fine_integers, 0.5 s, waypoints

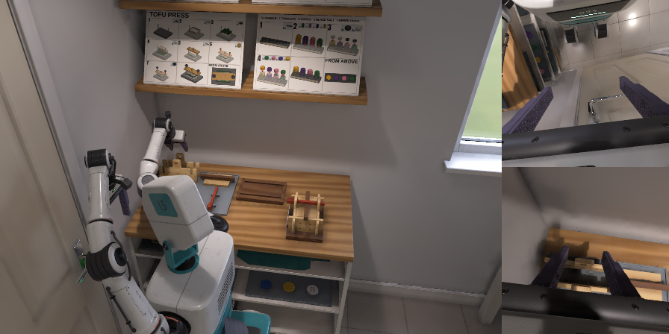R 386 -732 164, 4 -57 -82, -100 -7 0, 64. L 304 -30 315, 0 0 -100, 0 100 0, 128. Base. Camera -367 827 1242, 20 -79 -58, -97 -24 -1
38569,-73158,16435,19447,-18124,6138,6368,30380,-2960,31495,-16,31411,-21,12800,0,0,0

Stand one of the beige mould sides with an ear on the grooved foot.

38409,-73149,11303,19448,-18121,6131,6368,30378,-2959,31498,-16,31411,-21,12800,-5,0,0
